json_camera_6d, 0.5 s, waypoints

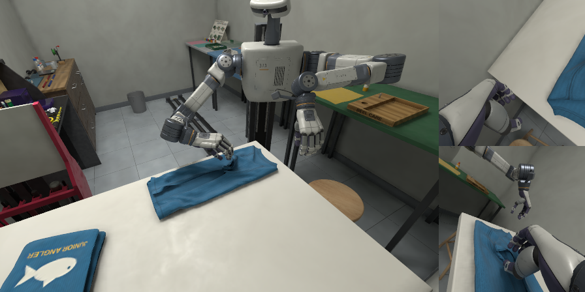R 21 36 818, 52 72 46, 85 -37 -37, 26, tips 15 26 124, 21 67 125, 4 67 125, -13 68 122, -28 70 109. L 293 5 758, 5 81 58, -4 -58 81, 42, tips 15 -18 124, 21 -75 126, 4 -76 125, -12 -76 122, -27 -78 109. Base. Camera 1362, -5 -81 -58
{"right": {"position": [0.021, 0.036, 0.818], "rotation": [0.099, -0.585, 0.805, 0.849, -0.372, -0.374], "gripper": 0.026, "thumb": [0.015, 0.026, 0.124], "index": [0.021, 0.067, 0.125], "middle": [0.004, 0.067, 0.125], "ring": [-0.013, 0.068, 0.122], "little": [-0.028, 0.070, 0.109]}, "left": {"position": [0.293, 0.005, 0.758], "rotation": [-0.998, 0.060, -0.004, -0.038, -0.579, 0.814], "gripper": 0.042, "thumb": [0.015, -0.018, 0.124], "index": [0.021, -0.075, 0.126], "middle": [0.004, -0.076, 0.125], "ring": [-0.012, -0.076, 0.122], "little": [-0.027, -0.078, 0.109]}, "base": [0.000, 0.000, 0.000]}

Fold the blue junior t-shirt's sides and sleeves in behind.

{"right": {"position": [0.059, 0.043, 0.838], "rotation": [-0.089, -0.575, 0.813, 0.839, -0.484, -0.250], "gripper": 0.026, "thumb": [0.015, 0.026, 0.124], "index": [0.021, 0.067, 0.125], "middle": [0.004, 0.067, 0.125], "ring": [-0.013, 0.067, 0.122], "little": [-0.028, 0.070, 0.109]}, "left": {"position": [0.293, 0.005, 0.758], "rotation": [-0.998, 0.060, -0.005, -0.039, -0.581, 0.813], "gripper": 0.042, "thumb": [0.015, -0.019, 0.124], "index": [0.021, -0.075, 0.125], "middle": [0.004, -0.076, 0.125], "ring": [-0.013, -0.076, 0.122], "little": [-0.027, -0.078, 0.109]}, "base": [0.000, 0.000, 0.000]}
